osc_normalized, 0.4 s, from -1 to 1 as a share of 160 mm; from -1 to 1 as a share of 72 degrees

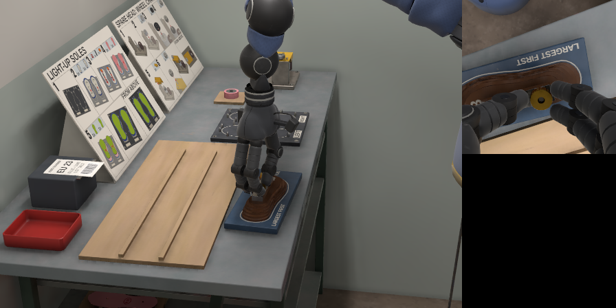R 601 -133 78, 0 0 -100, 69 73 0, 25, tips 0 -24 177, 15 22 178, -15 25 178. Camera 870 1295 789, -13 -90 -41, -99 16 -3

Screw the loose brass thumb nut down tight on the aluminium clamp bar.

[0.014, -0.004, -0.002, -0.006, -0.003, 0.553, 0.62, 0.000, 0.000, 0.000, 0.000, 0.000, 0.000, 0.000, -0.007, 0.000]
